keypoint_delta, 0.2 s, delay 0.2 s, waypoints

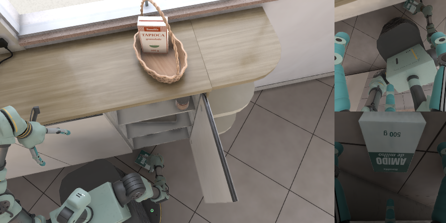R -188 1832 334, -33 93 19, -80 -17 -57, 142, tips 0 -89 143, 77 45 143, -77 44 142. L -491 851 227, 0 100 0, 88 0 47, 142, tips 0 82 147, 71 -41 147, -71 -41 147. Camera 1956, -2 92 38, 100 2 0

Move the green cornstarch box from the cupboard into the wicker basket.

R482513508485500503487486505t500501501i500500500m500500500 L500500500501500500501500500
